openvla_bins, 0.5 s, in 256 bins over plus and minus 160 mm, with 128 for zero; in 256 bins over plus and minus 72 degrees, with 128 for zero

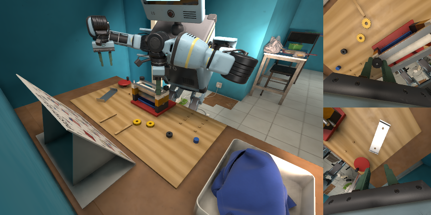R -323 -258 898, -2 83 55, -94 17 -29, 39. L -15 -79 699, -2 83 55, -3 -55 83, 27. Base. Camera 470, 2 -83 -55

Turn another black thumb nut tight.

128 128 128 128 128 128 90 128 128 128 130 43 71 96 128 128 128
